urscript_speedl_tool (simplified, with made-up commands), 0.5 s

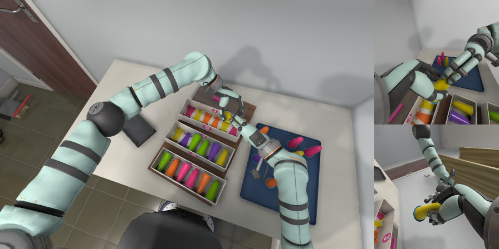R 132 514 242, -30 59 75, -58 -74 35, 17, tips 13 25 104, 18 54 105, 4 55 105. L 124 520 270, 9 78 -62, -96 -10 -28, 37, tips 12 -15 104, 18 -64 105, 3 -65 105. Base. Camera 760, -4 91 42, 100 5 0

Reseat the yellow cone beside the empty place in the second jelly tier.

right: speedl(in_tool([0.000, 0.000, 0.000, 0.00, 0.00, 0.00]), a=5)
right: rq_move(248)
right: set_thumb([0.000, 0.000, 0.000])
right: set_index([0.000, 0.000, 0.000])
right: set_middle([0.000, 0.000, 0.000])
left: speedl(in_tool([-0.001, -0.001, 0.004, 0.00, 0.00, 0.00]), a=5)
left: rq_move(185)
left: set_thumb([0.000, -0.008, 0.000])
left: set_index([-0.001, 0.011, 0.000])
left: set_middle([0.001, 0.010, 0.000])
set_base([0.000, 0.000, 0.000])
